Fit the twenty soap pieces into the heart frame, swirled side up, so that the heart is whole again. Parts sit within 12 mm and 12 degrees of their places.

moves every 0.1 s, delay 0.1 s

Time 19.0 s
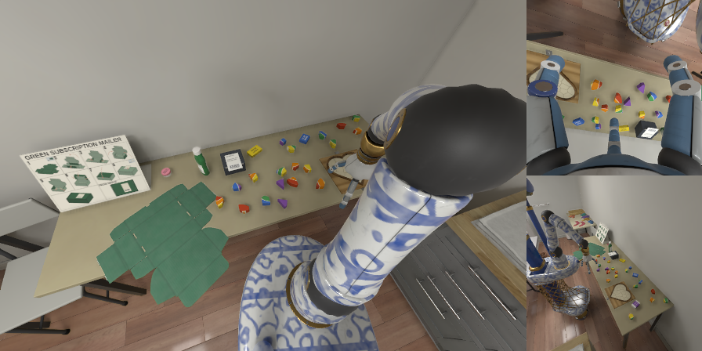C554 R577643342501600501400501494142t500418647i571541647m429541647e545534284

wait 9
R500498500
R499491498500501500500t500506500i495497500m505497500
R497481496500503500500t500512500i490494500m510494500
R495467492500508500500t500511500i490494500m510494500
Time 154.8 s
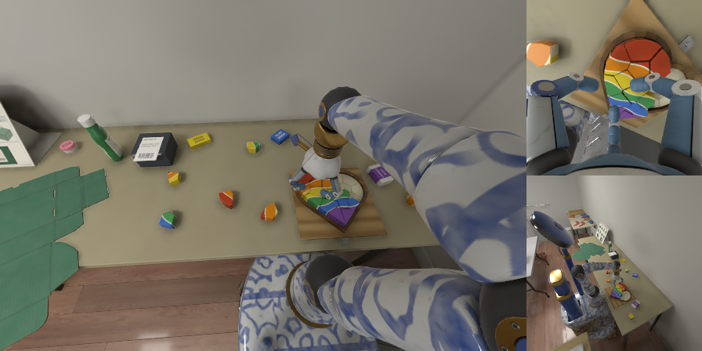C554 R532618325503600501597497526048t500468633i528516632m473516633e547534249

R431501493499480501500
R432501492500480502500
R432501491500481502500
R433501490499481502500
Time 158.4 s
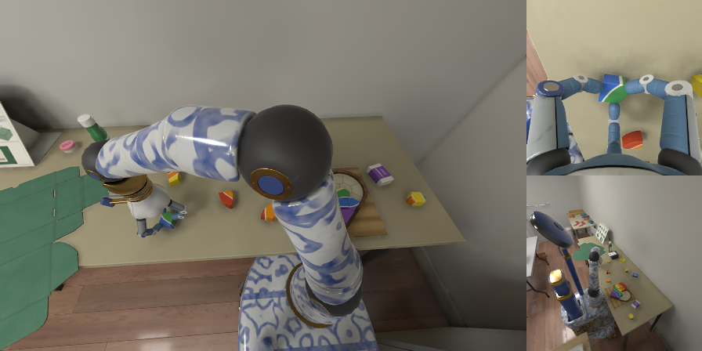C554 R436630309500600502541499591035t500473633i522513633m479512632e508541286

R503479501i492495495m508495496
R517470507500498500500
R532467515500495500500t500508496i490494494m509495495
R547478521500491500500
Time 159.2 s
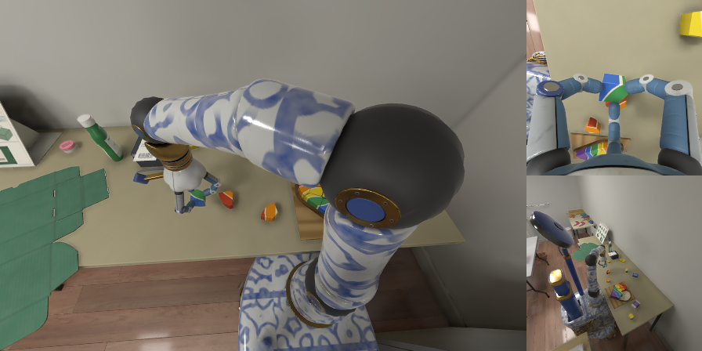C554 R467617320499600502520498598035t500473633i522512633m480512633e531533272

R565500518500484499500
R566500515500484499500
R566500513500484499500
R567500511501485499500e518501481
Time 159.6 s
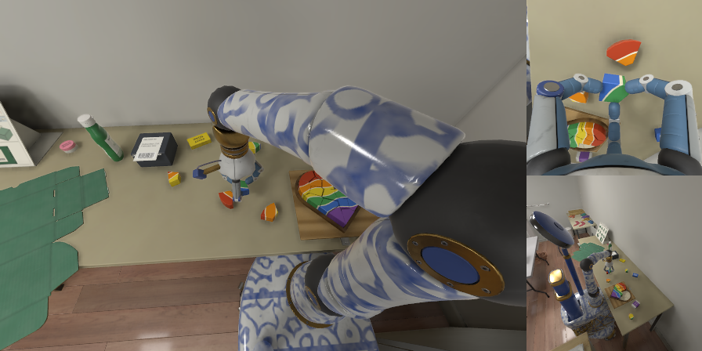C554 R495617327498600501496498600034t500474633i522512633m480512633e540532261

R567500509501485499500
R567500506500484498500
R568501504500484498500
R568501501501484499500
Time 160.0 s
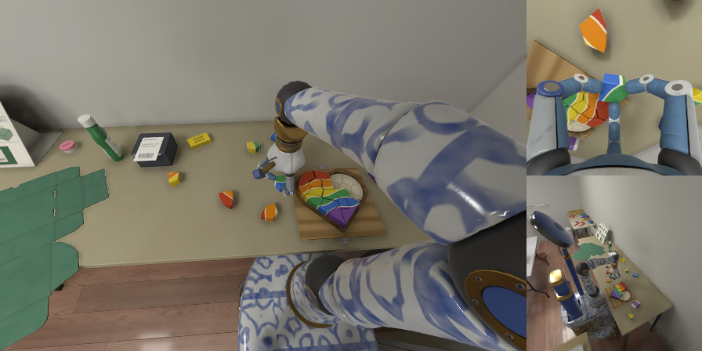C554 R524617330498600502472498596034t500474633i522512633m480512633e546534254

R568500499501484498500
R568500497500485498500
R567501495500486498500e507502497
R560502494500489498500e507501500
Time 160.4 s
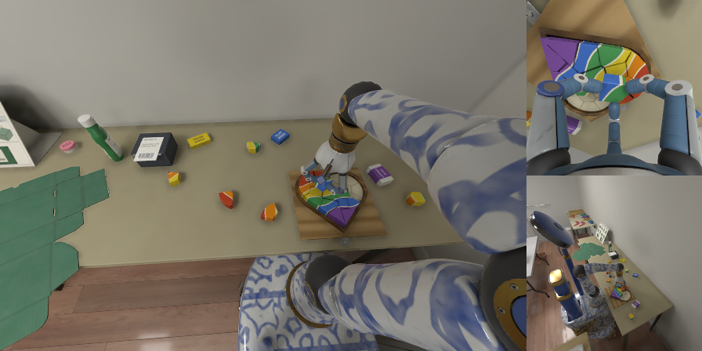C554 R554618329498600502451497587034t500474633i522512633m480512633e550535250

R549503494500493498500
R534506496500497498500
R521507497
R511505499
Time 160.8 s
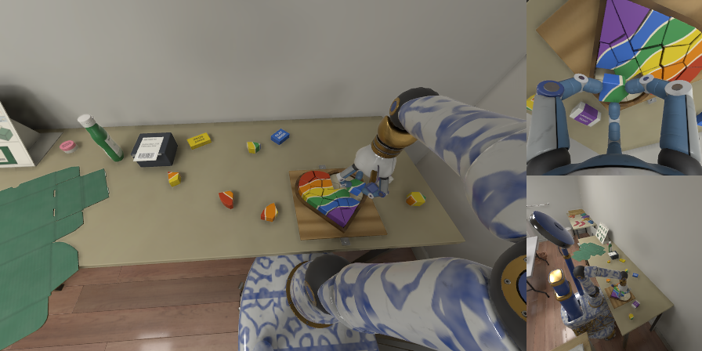C554 R572620326498600502443498582034t500474633i522512633m480512633e550534252

hold
hold
Rt500510494i487492492m511493494
hold
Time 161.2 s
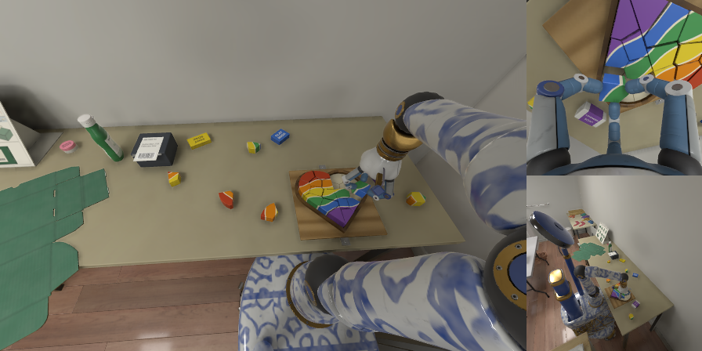C554 R574621326499600502443498582034t500474633i522512633m480512633e550534252

R500501498500500499500
R500503497500501498500
R499504497499502498500
R499504498
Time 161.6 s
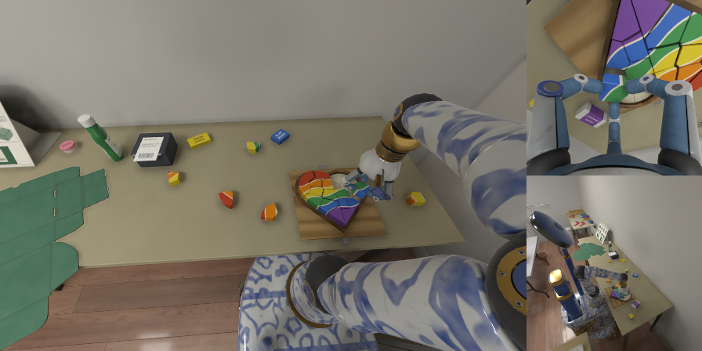C554 R574622325501600502444499583034t500474633i522512633m480512633e550534252

R500505499
R500505499
R500505500
R499505500
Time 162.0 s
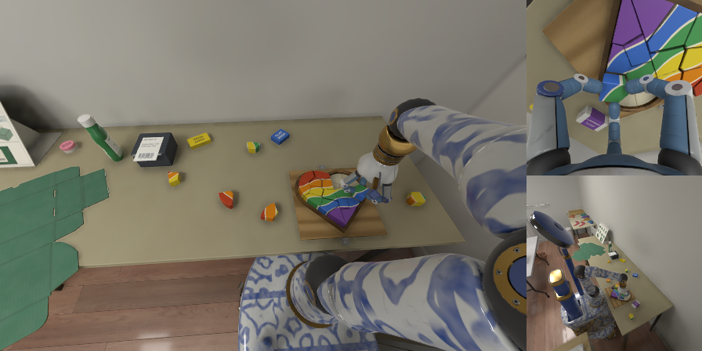C554 R574624325502600501444500583034t500474633i522512633m480512633e550534252

R499506501
R499505501
R499505500
R499505499
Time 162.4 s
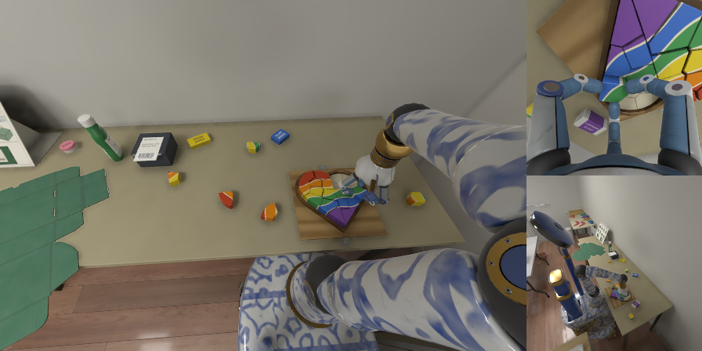C554 R573626325502600501444500583034t500474633i522512633m480512633e549534254

R500505499t500507497i492494495m507495496
R500503499t500502499i498499499m502499499
Rt500499500i501500500m499500500
Rt500498500i501501500m498501500
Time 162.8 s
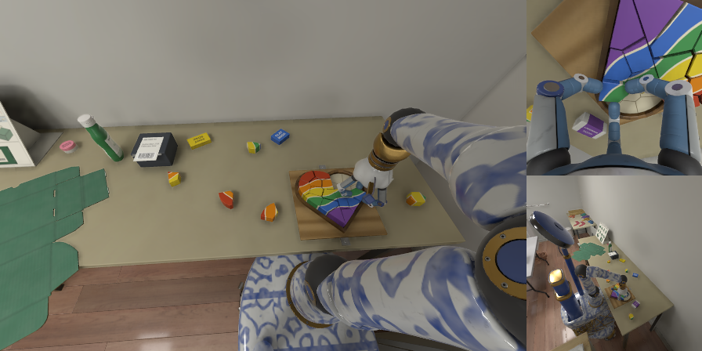C554 R573628325502600501444500583035t500473633i522513633m480512633e549534254

Rt500497500i502501500
Ri503502500m495503500
hold
hold
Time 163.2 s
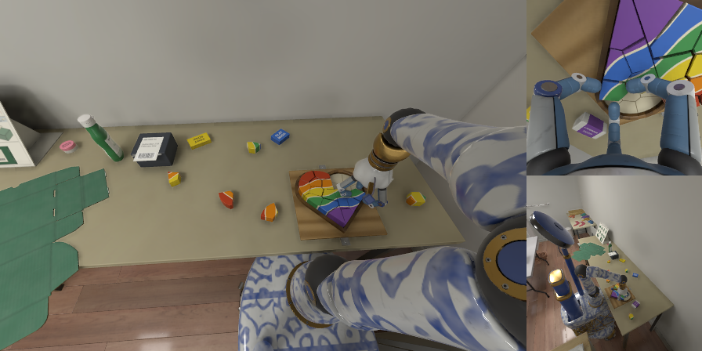C554 R573628325502600501444500583041t500471633i524514633m476514633e549534254

hold
R500489500t500498500i502501500m498501500
R496479500
R477477503500499500500
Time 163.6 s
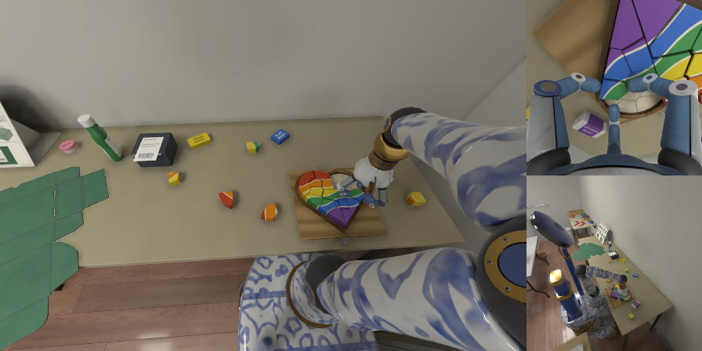C554 R573625325502600501445500583045t500470633i526515633m473515633e550534251

R457480506m500500499
R443489507500498501500
R436497507
R432500508500498501500
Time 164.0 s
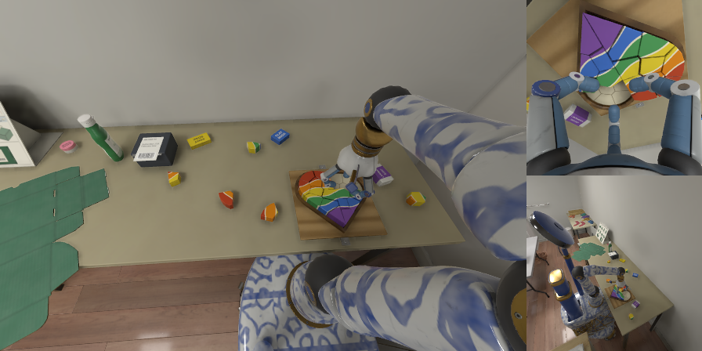C554 R553618327502600502443500582046t500469633i527515633m473515632e550535249

R432501508500497502500
R433501508500497502500
R433501508499498502500
R433501508500498502500
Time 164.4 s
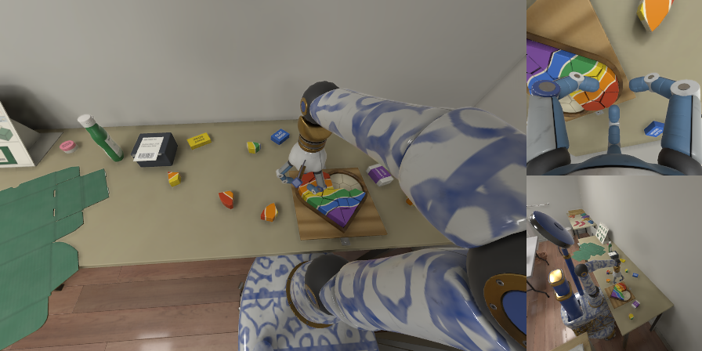C554 R524618331502600502440500580046t500469633i527515633m473515632e545533258

R432501508500497502500
R432501507500497502500
R433502508500498502500
R433502508501498502500
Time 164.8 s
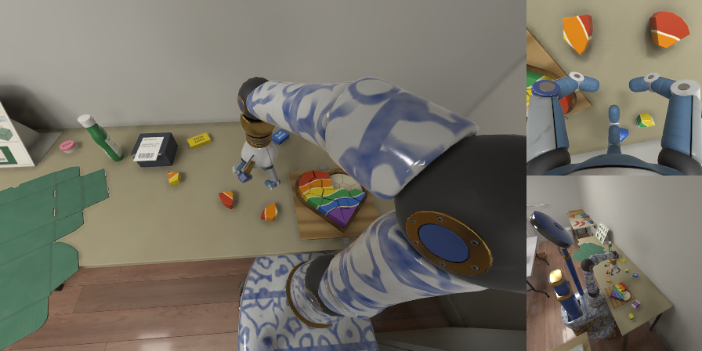C554 R495618335501600501437500578046t500469633i527515633m473515632e535533271

R432502508500497502500
R432501508500497502500
R434502508501498502500
R434502508501498501500
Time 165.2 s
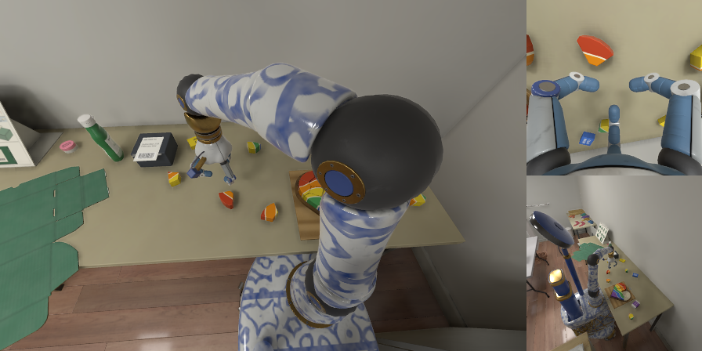C554 R466618339500600502435499576046t500469633i527515633m473515632e520537285

R436502508500498501500
R443503507500498502500e461521519
R453503506
R466502504501499501500
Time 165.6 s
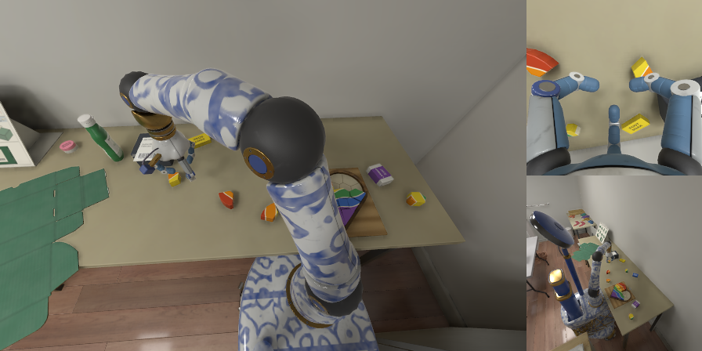C554 R440618342499600501433498574046t500469633i527515633m473515632e503546295

R477502503
R489501502
hold
R500500500
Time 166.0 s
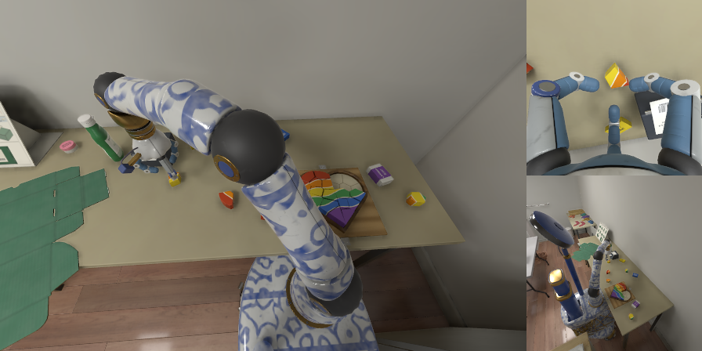C554 R431618343499600502432498574046t500469633i527515633m473515632e498550297

hold
R500501500
R501507502
R502515503
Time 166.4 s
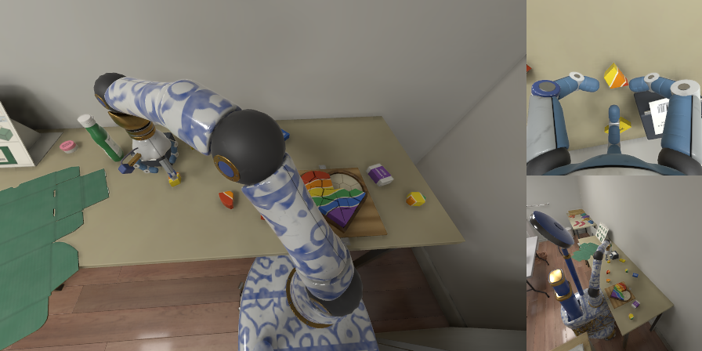C554 R431620343499600502432498573046t500469633i527515633m473515632e498550297

R502520503501500500500
R502522502
R501518501
R500512501t500502500i497499500m502499500
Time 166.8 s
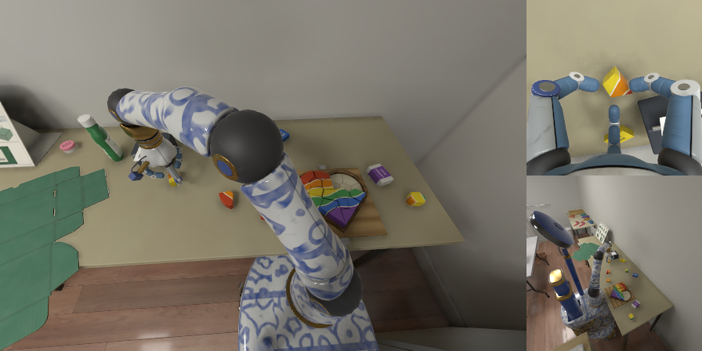C554 R432629344499600503432497573046t500469633i527515633m473515632e497550298

R500506500t500504500i495498500m504498500
Ri495498500m504498500
Rt500505500i496497500m504498500
R500500500t500505500i496497500m504498500
